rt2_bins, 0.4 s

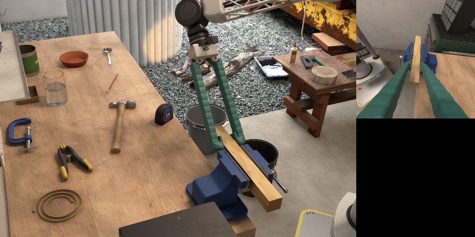R 581 349 1001, -49 49 -72, 71 70 0, 39. Camera 334 1344 1749, 32 -77 -55, -92 -39 2

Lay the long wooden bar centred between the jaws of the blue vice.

0 128 128 111 128 128 128 255
